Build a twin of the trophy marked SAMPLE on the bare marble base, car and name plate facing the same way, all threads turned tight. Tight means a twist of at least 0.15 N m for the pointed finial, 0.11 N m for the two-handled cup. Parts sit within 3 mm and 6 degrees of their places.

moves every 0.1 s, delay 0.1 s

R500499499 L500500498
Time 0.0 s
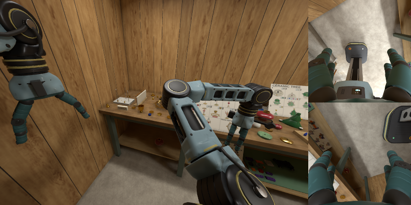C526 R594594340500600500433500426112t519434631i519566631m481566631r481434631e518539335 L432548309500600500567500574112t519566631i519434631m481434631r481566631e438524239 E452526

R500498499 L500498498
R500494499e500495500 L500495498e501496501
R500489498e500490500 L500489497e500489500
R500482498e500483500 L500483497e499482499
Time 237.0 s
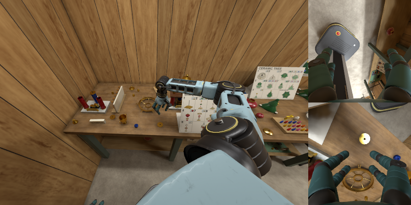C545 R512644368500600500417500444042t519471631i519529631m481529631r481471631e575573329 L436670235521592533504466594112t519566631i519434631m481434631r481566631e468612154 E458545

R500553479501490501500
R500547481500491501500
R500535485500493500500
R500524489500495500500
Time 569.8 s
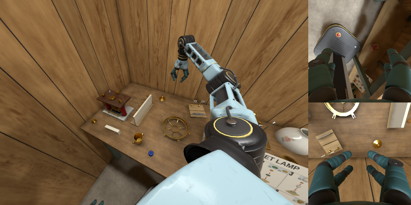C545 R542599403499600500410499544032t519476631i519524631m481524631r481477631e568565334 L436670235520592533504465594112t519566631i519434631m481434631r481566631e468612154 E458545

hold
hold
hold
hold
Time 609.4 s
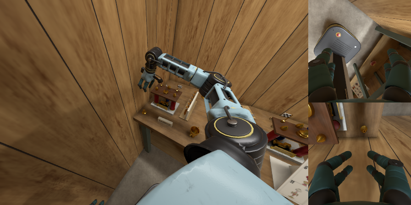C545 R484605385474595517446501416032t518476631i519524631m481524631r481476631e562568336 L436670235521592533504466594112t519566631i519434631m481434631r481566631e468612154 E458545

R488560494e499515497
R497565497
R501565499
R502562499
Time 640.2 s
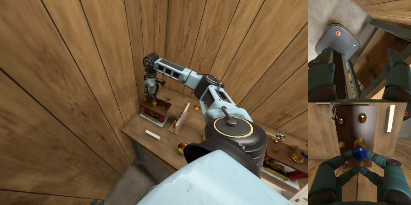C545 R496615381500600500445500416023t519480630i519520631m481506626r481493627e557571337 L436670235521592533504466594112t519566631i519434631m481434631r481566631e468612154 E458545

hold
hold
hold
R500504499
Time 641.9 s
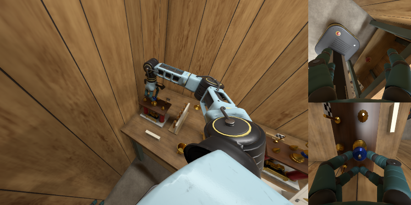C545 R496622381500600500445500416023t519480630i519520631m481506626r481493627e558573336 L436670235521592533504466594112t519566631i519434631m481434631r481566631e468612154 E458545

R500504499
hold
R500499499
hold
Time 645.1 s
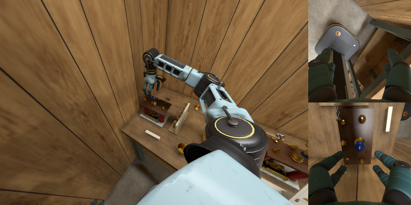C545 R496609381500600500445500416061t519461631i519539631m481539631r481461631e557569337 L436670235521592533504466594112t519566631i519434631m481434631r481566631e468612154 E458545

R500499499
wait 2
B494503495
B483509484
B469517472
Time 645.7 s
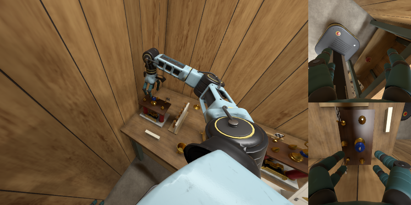C545 R496609380500600500445500416061t519461631i519539631m481539631r481461631e557569337 L437670234521592533504466594112t519566631i519434631m481434631r481566631e469612153 E458545

B458524462
B451529455
B447531452
B447531452
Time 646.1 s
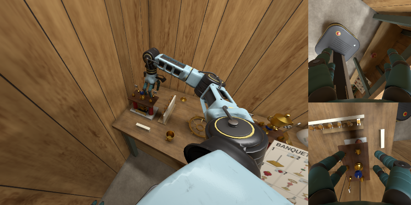C545 R496608380500600501445500416061t519461631i519539631m481539631r481461631e554569341 L436670234520592533504465594112t519566631i519434631m481434631r481566631e468611156 E458545

B451528455
B460523462
B470517473
B483510485
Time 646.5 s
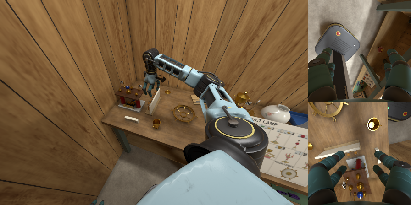C545 R496608381500600501445501416061t519461631i519539631m481539631r481461631e555569341 L436670236520592533504465594112t519566631i519434631m481434631r481566631e468612157 E458545

hold
hold
hold
hold
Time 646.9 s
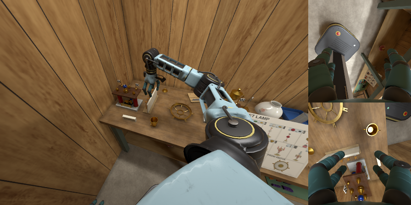C545 R496609381500600500445500416061t519461631i519539631m481539631r481461631e557569337 L436670235521592533504466594112t519566631i519434631m481434631r481566631e468612154 E458545

hold
hold
hold
hold
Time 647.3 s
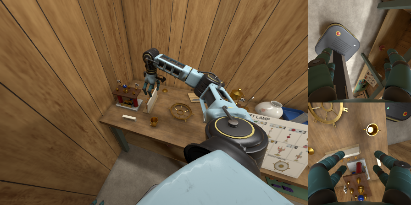C545 R496609381500600501445500416061t519461631i519539631m481539631r481461631e557569337 L436670235520592533504465594112t519566631i519434631m481434631r481566631e468612154 E458545

hold
hold
hold
R501502496500496500500
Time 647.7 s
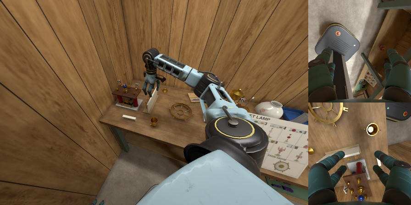C545 R496609381500600500445500416061t519461631i519539631m481539631r481461631e557569337 L436670235521592533504466594112t519566631i519434631m481434631r481566631e468612154 E458545

R501507494500491500500
R501516491500483500500
R502524487500475500500
R503531482500467500500
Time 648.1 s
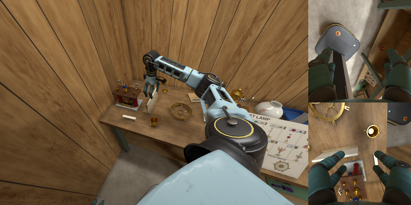C545 R496612379500600500456500410061t519461631i519539631m481539631r481461631e558570337 L436670235521592533504466594112t519566631i519434631m481434631r481566631e468612154 E458545

R504536479500462500500
R504538478500459500500
R504540477500458500500
R504540477500458500500
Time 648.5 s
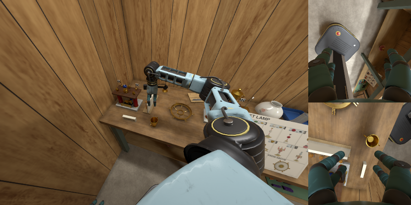C545 R497624373500600501498501400061t519461631i519539631m481539631r481461631e563572335 L436670235521592533504466594112t519566631i519434631m481434631r481566631e468612154 E458545

R504540477500458500500
R504540478499457500500
R504539478499458500500
R504537479500461500500
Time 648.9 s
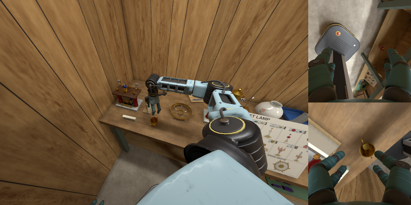C545 R499638366500600500546500411061t519461631i519539631m481539631r481461631e567575333 L436670235521592533504466594112t519566631i519434631m481434631r481566631e468612154 E458545

R504532481500465501500
R503524485500473501500
R502516490500482501500
R501509494500490500500
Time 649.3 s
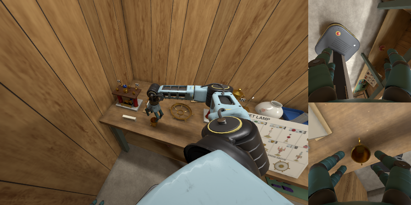C545 R500649360500600500576500435061t519461631i519539631m481539631r481461631e568577331 L436670235521592533504466594112t519566631i519434631m481434631r481566631e468612154 E458545

R500504497500496500500
R500500498
hold
hold
hold
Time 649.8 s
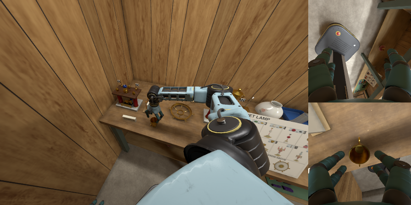C545 R500650359500600500580500440061t519461631i519539631m481539631r481461631e569577331 L436670235521592533504466594112t519566631i519434631m481434631r481566631e468612154 E458545

R500504499
R500511500
R500520500
R500526500500499500500
R500525499
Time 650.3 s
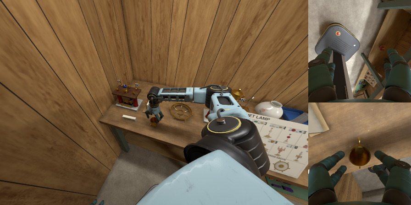C545 R500654359500600500580500440061t519461631i519539631m481539631r481461631e568578331 L436670235521592533504466594112t519566631i519434631m481434631r481566631e468612154 E458545

R501520499
R500512499501500500500
hold
hold
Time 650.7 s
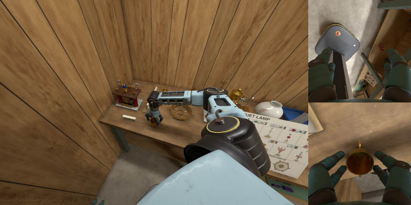C545 R500661359500600499580500441061t519461631i519539631m481539631r481461631e566581330 L436670235521592533504466594112t519566631i519434631m481434631r481566631e468612154 E458545

hold
hold
Rt500512500i500488500m500488500r500512500
hold
Rt500512500i500488500m500488500r500512500
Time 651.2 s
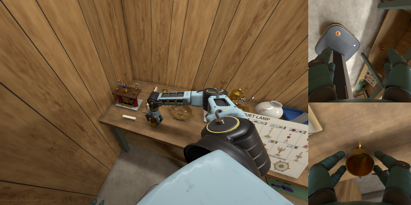C545 R500662359500600500580500440057t519464631i519537631m481537631r481463631e566582330 L436670235521592533504466594112t519566631i519434631m481434631r481566631e468612154 E458545

Rt500502499i500496499m500496499r500504499
Rt500504499i500492498m500491498r500508498
Rt500508498i500486497m500486497r500513497
Rt500509498i500486497m500485497r500514497
hold
Ri500488497m500487497
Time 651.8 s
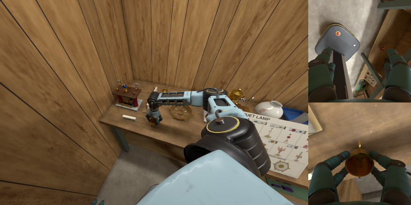C545 R500662359500600500580500440039t519473630i519527631m481528631r481472631e566582330 L436670235521592533504466594112t519566631i519434631m481434631r481566631e468612154 E458545

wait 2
R500493499
R500486499500499500500
R500473500500493500500
R500461502500485500500
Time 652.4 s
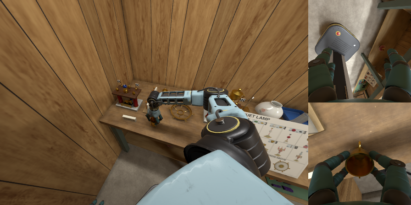C545 R500659359500600500581500441038t519473630i519527631m481528631r481472631e566581330 L436670235521592533504466594112t519566631i519434631m481434631r481566631e468612154 E458545

R499451505500474500500
R499446507500465500500
R498444508500459500500
R498443508500457500500
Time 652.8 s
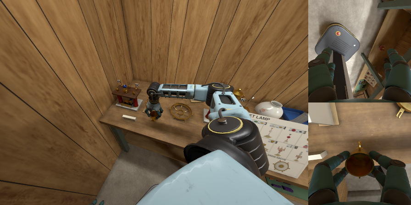C545 R499643362500600501595500468038t519473630i519527631m481528631r481472631e569576331 L436670235521592533504466594112t519566631i519434631m481434631r481566631e468612154 E458545

R497443508500456500500
R498442508499457500500
R498442508499457500500
R498443508500457499500
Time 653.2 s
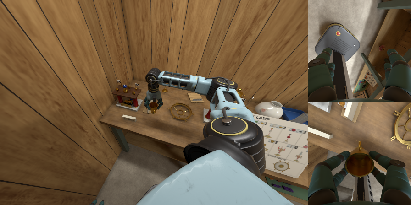C545 R499624365499600500598501518038t519473630i519527631m481528631r481472631e569571333 L436670235521592533504466594112t519566631i519434631m481434631r481566631e468612154 E458545

R498443509500457500500
R498444508500457500500
R498446508500460500500
R498452506500464499500
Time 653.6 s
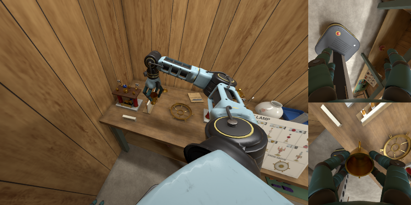C545 R498606368499600500578501563038t519473630i519527631m481528631r481472631e566567334 L436670235521592533504466594112t519566631i519434631m481434631r481566631e468612154 E458545

R499463505500472499500
R499475502500481500500
R500486501500490500500
hold
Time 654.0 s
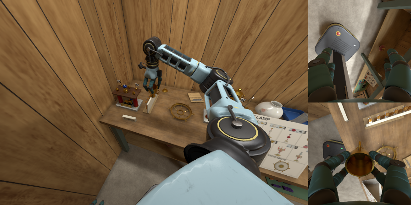C545 R498594370500600499555501584038t519473630i519527631m481528631r481472631e562564336 L436670235521592533504466594112t519566631i519434631m481434631r481566631e468612154 E458545

hold
hold
B501499501
B506495506
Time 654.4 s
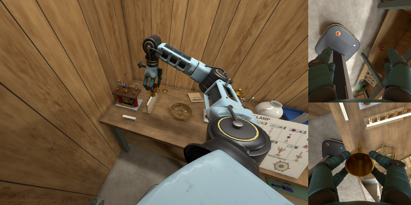C545 R498593370500600499553501585038t519473630i519527631m481528631r481472631e561564337 L436670235521592533504466594112t519566631i519434631m481434631r481566631e468612154 E458545

B515487515
B527478525
B537470535
B545464541
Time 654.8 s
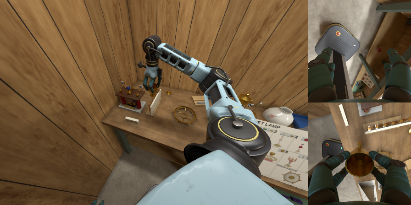C545 R498592371500600500553500585038t519473630i519527631m481528631r481472631e562564336 L436670236520592534504465594112t519566631i519434631m481434631r481566631e467612154 E458545

B549461545
R499500500 B549461545
B546464543
B540468538
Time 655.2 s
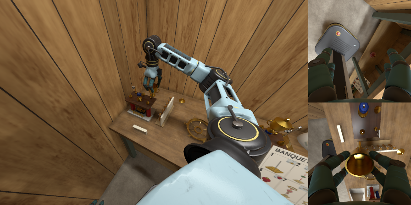C545 R498593370500600499553501585038t519473630i519527631m481528631r481472631e563564332 L436670235520592533504466594112t519566631i519434631m481434631r481566631e467612150 E458545

R500497495501499500500 B531475530
B520483520
hold
hold
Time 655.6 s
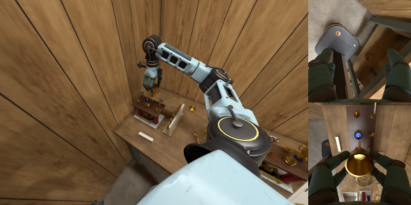C545 R498593369500600499553500585038t519473630i519527631m481528631r481472631e562563334 L436670234521592533504466594112t519566631i519434631m481434631r481566631e468612151 E458545

hold
hold
hold
hold
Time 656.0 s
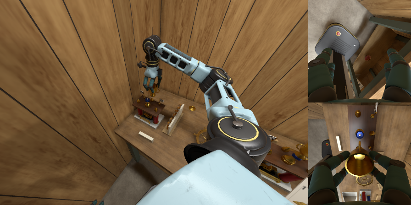C545 R498593370500600500553500585038t519473630i519527631m481528631r481472631e561564337 L436670235521592533504465594112t519566631i519434631m481434631r481566631e468612155 E458545

hold
hold
hold
hold
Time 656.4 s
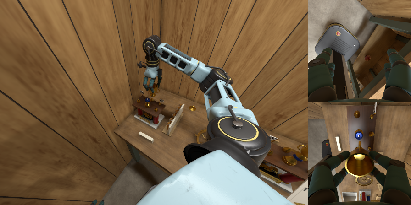C545 R498593370500600500553500585038t519473630i519527631m481528631r481472631e561564336 L436670235521592533504466594112t519566631i519434631m481434631r481566631e468612154 E458545

hold
hold
R500502498
R500505497
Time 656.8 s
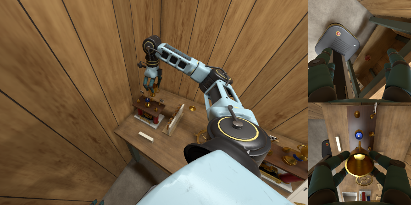C545 R498593370500600500553500585038t519473630i519527631m481528631r481472631e561564336 L436670235521592533504466594112t519566631i519434631m481434631r481566631e468612154 E458545

R500508497
R500508497
R500506497
hold
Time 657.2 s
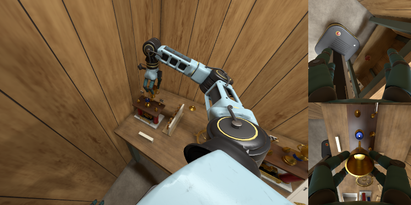C545 R498596369500600500553500585038t519473630i519527631m481528631r481472631e562564336 L436670235521592533504466594112t519566631i519434631m481434631r481566631e468612154 E458545

hold
hold
R496501502
R490503505
R480508511
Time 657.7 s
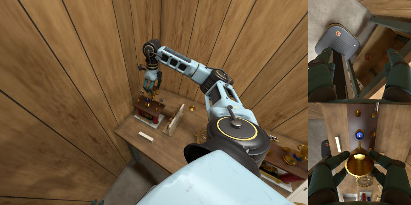C545 R497596369500600500553500585038t519473630i519527631m481528631r481472631e562564336 L436670235521592533504466594112t519566631i519434631m481434631r481566631e468612154 E458545

R474511515
R476514513
R485514508
R494510503
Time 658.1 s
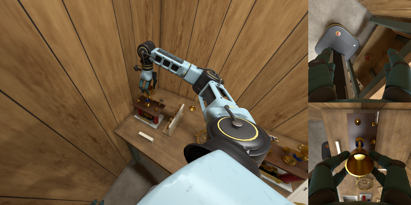C545 R490600374500600499553501585038t519473630i519527631m481528631r481472631e554566338 L436670235521592533504466594112t519566631i519434631m481434631r481566631e468612154 E458545

R499505500
hold
hold
hold
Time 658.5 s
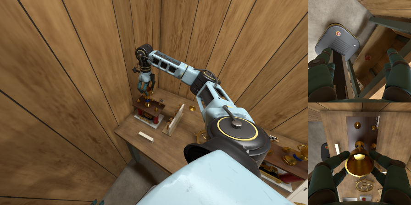C545 R489603375500600500553500585038t519473630i519527631m481528631r481472631e553567338 L436670235520592533504466594112t519566631i519434631m481434631r481566631e468612154 E458545

hold
R500501498
R500503498
R500505498
R500505499i501488497m501487497r501513497
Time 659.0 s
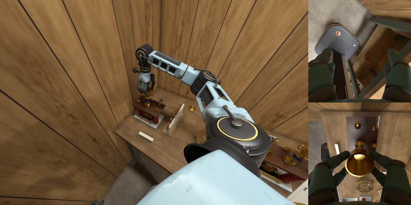C545 R489603375500600500553500585038t519473630i519527631m481528631r481472631e553567338 L436670235521592533504466594112t519566631i519434631m481434631r481566631e468612154 E458545

R500505499i501488497m501487497r501513497
R500505499i501488497m501487497r501513497
Ri501488497m501487497r501513497
Ri501488497m501487497r501513497
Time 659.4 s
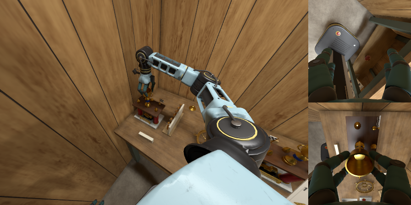C545 R488605375500600500553500585038t519473630i519527631m481528631r481472631e553568338 L436670235521592533504466594112t519566631i519434631m481434631r481566631e468612154 E458545

Ri501488497m501487497r501513497
Ri501488497m501487497r501513497
R500499499i501488497m501487497r501513497
Ri501488497m501487497r501513497
Ri501488497m501487497r501513497
Ri501488497m501487497r501513497
Ri501488497m501487497r501513497
Ri501488497m501487497r501513497
R501499498500502500500i501488497m501487497r501513497
R501499498500507500500i501488497m501487497r501513497
R501499498500515500500i501488497m501487497r501513497
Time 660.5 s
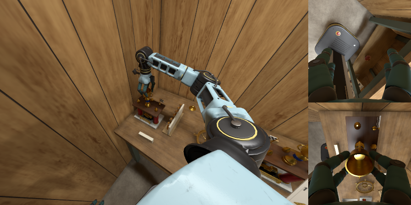C545 R488606375500600500553500585038t519473630i519527631m481528631r481472631e553568338 L436670235521592533504466594112t519566631i519434631m481434631r481566631e468612154 E458545

R501500498500524500500i501488497m501487497r501513497
R501500498500532500500i501488497m501487497r501513497
R501500499500539500500i501488497m501487497r501513497
R500500499500544500500i501488497m501487497r501513497
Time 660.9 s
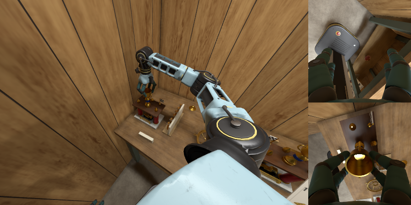C545 R489606375500600500575500566038t519473630i519527631m481528631r481472631e553568338 L436670235521592533504466594112t519566631i519434631m481434631r481566631e468612154 E458545

R500500498500547500500i502488497m501487497r501513497
R500500498500547500500i502488497m502487497r502513497
R501500498500547500500i502488497m502487497r502513497
R501500498500547500500i502488497m502487497r502513497
